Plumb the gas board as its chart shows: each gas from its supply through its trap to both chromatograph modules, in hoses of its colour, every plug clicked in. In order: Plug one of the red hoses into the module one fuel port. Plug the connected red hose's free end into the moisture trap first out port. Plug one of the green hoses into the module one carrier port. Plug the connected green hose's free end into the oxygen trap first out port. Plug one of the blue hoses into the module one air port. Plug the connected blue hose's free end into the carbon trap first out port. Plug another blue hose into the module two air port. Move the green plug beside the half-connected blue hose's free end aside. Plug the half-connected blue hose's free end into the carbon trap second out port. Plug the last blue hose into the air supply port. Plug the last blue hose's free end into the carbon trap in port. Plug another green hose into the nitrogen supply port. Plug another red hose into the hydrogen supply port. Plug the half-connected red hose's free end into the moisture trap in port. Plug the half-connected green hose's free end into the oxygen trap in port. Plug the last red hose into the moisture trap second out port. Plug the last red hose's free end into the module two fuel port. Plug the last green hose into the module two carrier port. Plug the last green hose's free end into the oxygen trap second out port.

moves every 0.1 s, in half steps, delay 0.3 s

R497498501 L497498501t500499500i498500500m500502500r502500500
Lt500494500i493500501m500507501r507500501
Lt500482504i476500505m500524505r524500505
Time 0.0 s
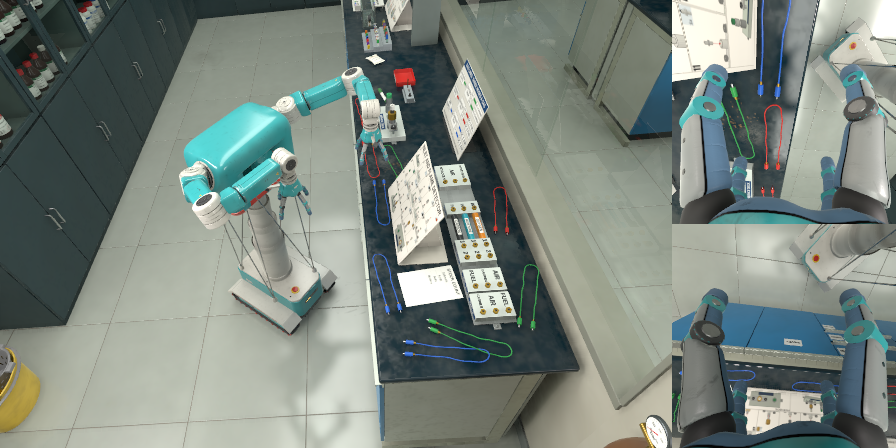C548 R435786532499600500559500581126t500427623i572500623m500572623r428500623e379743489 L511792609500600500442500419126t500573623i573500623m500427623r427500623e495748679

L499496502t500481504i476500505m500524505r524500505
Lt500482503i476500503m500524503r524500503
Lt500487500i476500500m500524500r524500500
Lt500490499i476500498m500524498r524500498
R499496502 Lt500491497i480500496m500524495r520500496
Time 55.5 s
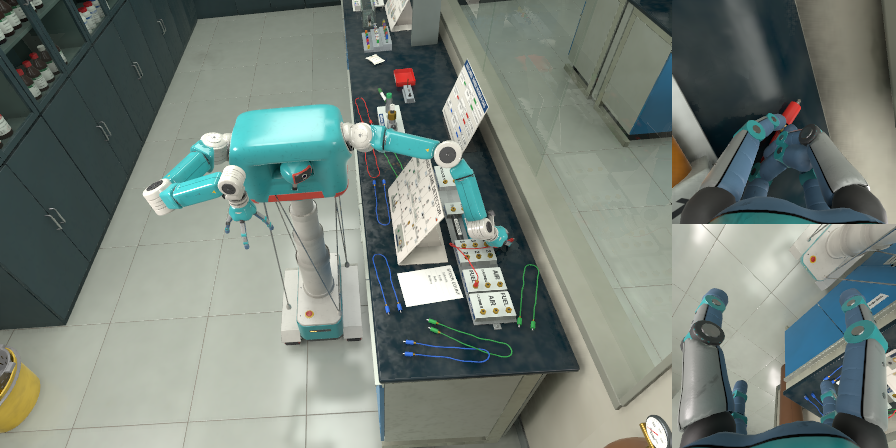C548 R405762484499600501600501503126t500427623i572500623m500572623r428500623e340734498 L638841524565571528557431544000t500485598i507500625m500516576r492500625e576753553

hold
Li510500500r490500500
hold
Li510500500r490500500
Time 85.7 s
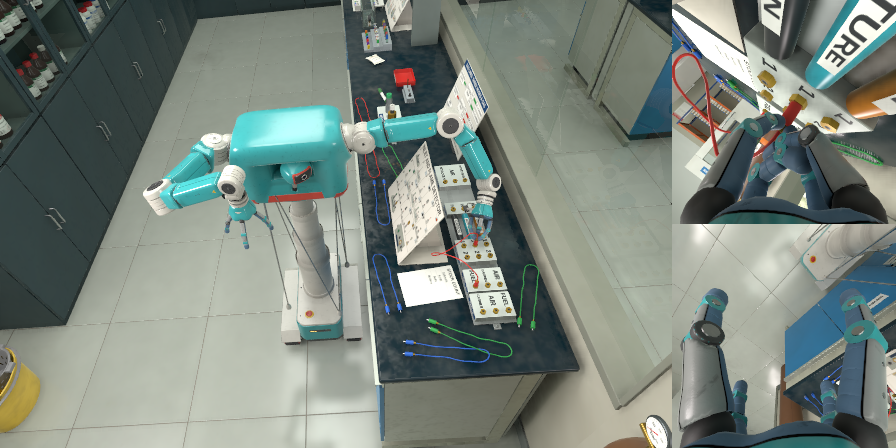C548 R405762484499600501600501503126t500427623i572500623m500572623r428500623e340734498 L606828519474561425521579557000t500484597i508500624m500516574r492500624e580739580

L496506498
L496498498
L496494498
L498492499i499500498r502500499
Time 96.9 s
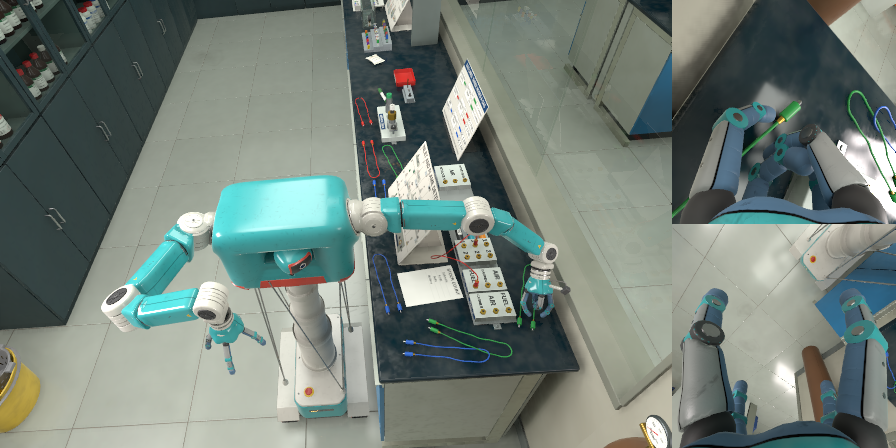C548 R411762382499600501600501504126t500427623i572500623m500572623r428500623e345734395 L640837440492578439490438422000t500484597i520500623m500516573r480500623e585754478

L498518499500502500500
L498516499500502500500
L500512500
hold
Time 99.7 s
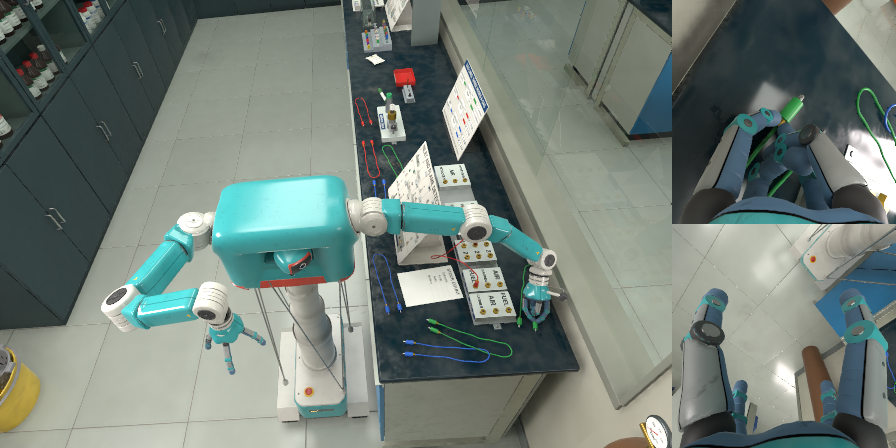C548 R411762382499600501600501504126t500427623i572500623m500572623r428500623e345734395 L640842439490578438488437423000t500484597i514500624m500516573r501500619e585760477

L500464500r491500503
L499472502r503500499
L499488502r509500497
Lr508500497
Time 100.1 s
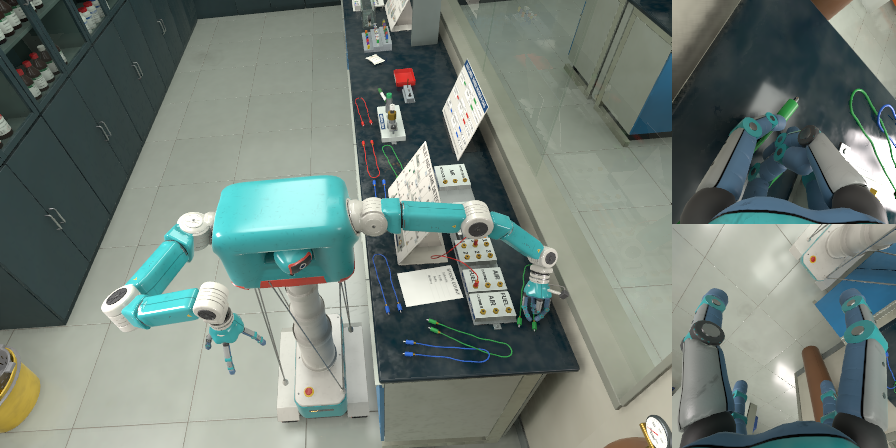C548 R411762382499600501600501504126t500427623i572500623m500572623r428500623e345734395 L640837439490578438488437423000t500484597i506500623m500516573r483500627e585754478

hold
Li505500500r495500499
Li510500500r490500500
Li510500500r490500500
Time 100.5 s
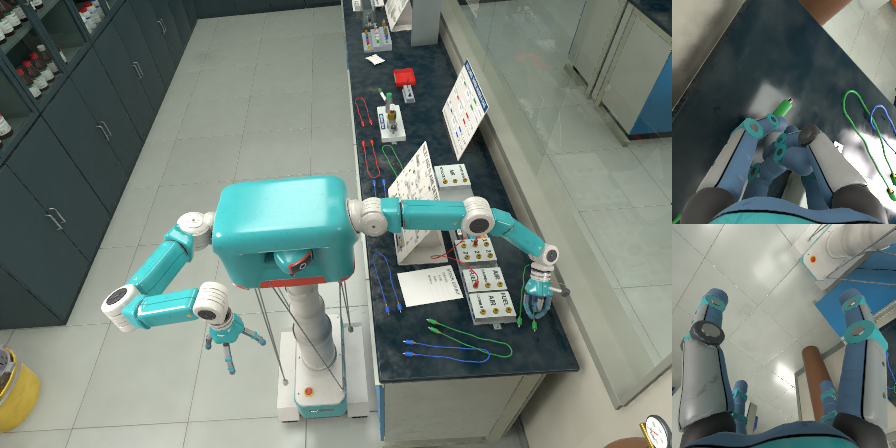C548 R411762382499600501600501505126t500427623i572500623m500572623r428500623e345734395 L640836439490578438488437423000t500484598i505500623m500516573r492500624e585753478

Li511500501r492500500
hold
hold
hold
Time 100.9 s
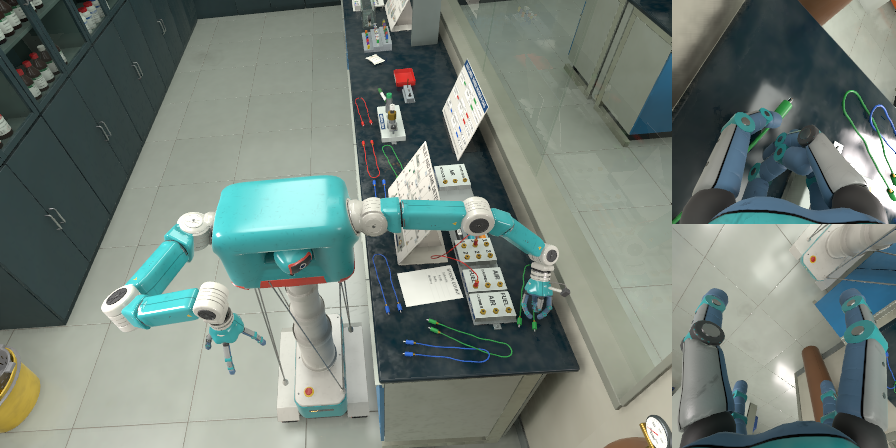C548 R411762382499600501600501505126t500427623i572500623m500572623r428500623e345734395 L640836439490578438488437423000t500484597i516500623m500516574r482500624e585753478

hold
hold
hold
L503496512
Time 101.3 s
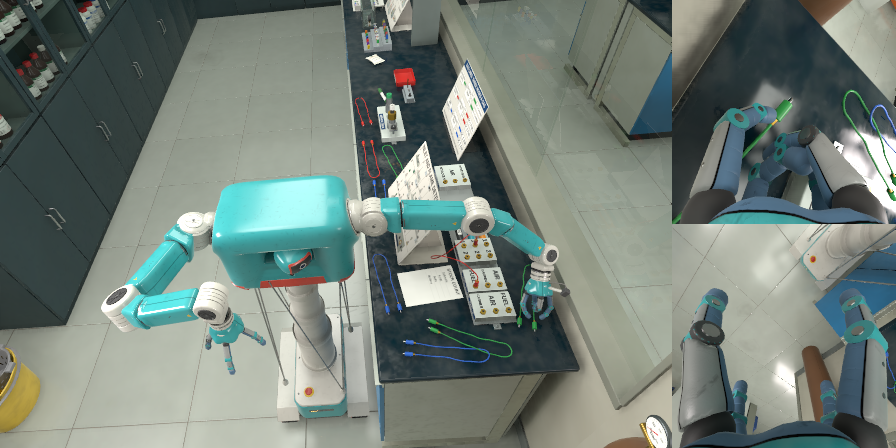C548 R411762382499600501600501505126t500427623i572500623m500572623r428500623e345734395 L640836439490578438488437423000t500484597i520500623m500516573r480500624e585753478

L509496521
L506496516
hold
hold
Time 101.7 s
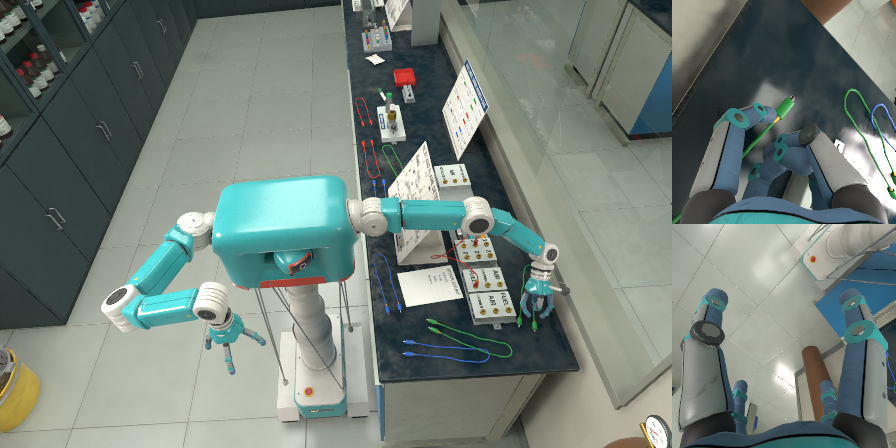C548 R411762382499600501600501505126t500427623i572500623m500572623r428500623e345734395 L640836441490578438488437423000t500484598i520500623m500516573r480500624e585754479

hold
hold
L496502494500494500500
L495506487500488500500
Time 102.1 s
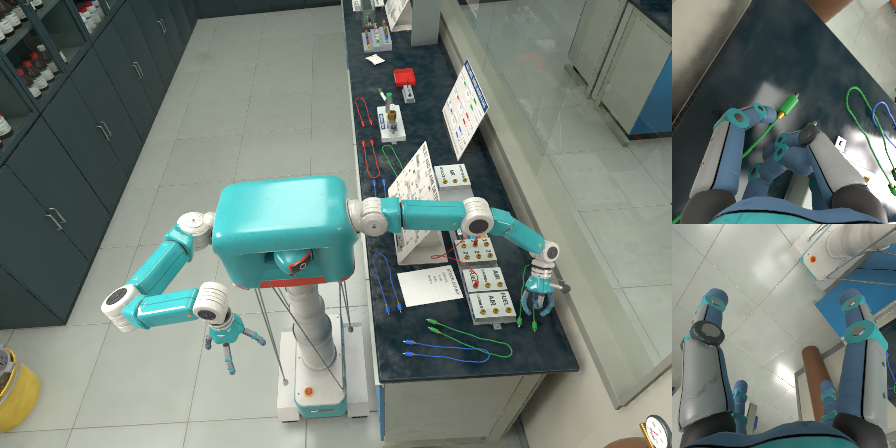C548 R411762382499600501600501505126t500427623i572500623m500572623r428500623e345734395 L641836442490578438488437423000t500484597i520500623m500516573r480500624e585754479

L497510486502486501500
L498514490502488501500
L496518494500492500500
L497518497500494500500
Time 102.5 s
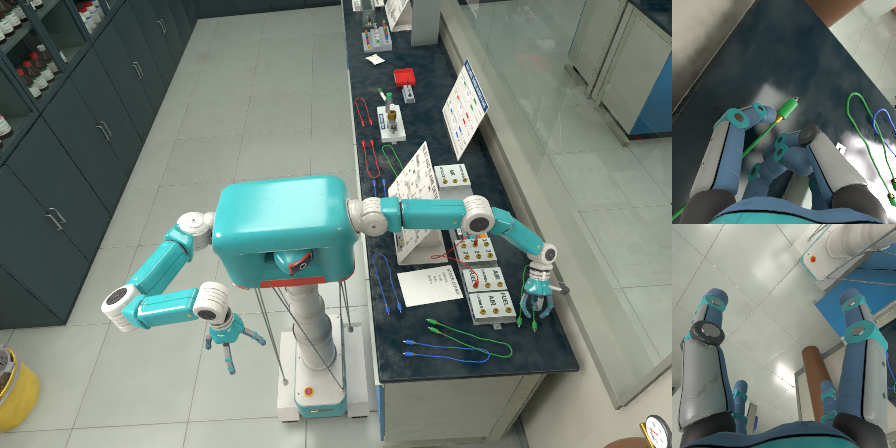C548 R411762382499600501600501505126t500427623i572500623m500572623r428500623e345734395 L640837439495578438494438422000t500484597i520500623m500516573r480500624e585752479

L498518499500496500500
L500512500e499512493
L500506500e499508491
Li501500500
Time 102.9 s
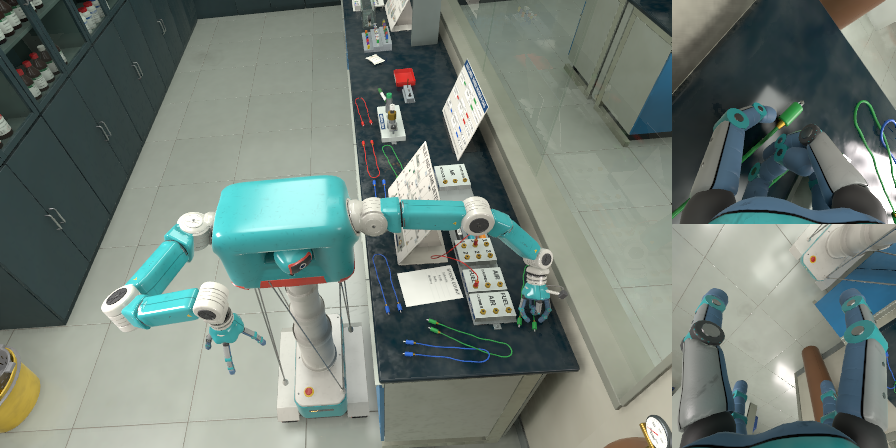C548 R411762382499600501600501505126t500427623i572500623m500572623r428500623e345734395 L640842438497578438498438422000t500484598i520500623m500516573r480500624e585754478

Li502500500r500500499
hold
Li503500501r499500499
Li504500502
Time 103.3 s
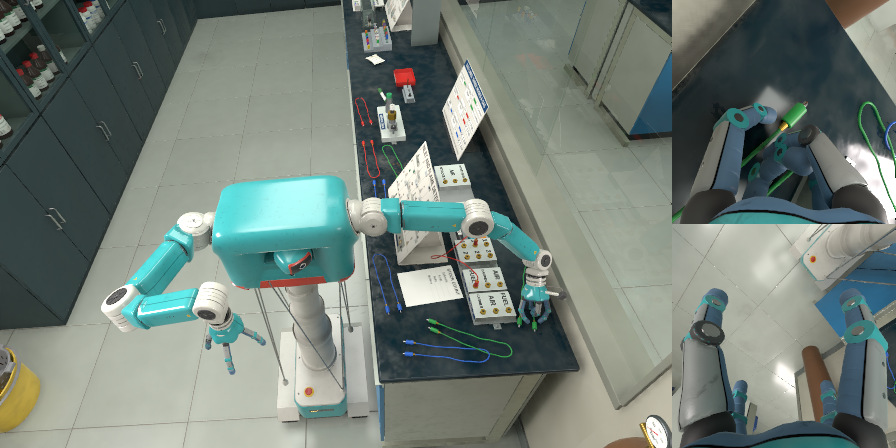C548 R411762382499600501600501505126t500427623i572500623m500572623r428500623e345734395 L640842438498578438498438422000t500484597i519500623m500516573r480500623e585755477

L500498500
Li504500503r500500501
L502498501
hold
